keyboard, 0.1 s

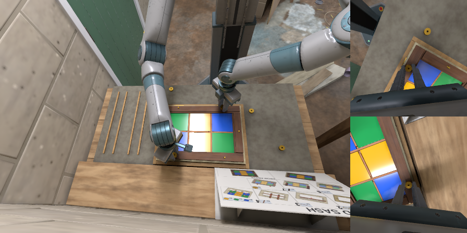R -113 805 217, 0 100 0, -52 0 -85, 23. L 125 805 446, 0 100 0, 54 0 -84, 23. Base. Camera 881, -12 89 45, 99 13 0

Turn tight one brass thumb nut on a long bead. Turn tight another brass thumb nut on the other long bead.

R> e10 x22 L> e10 x22
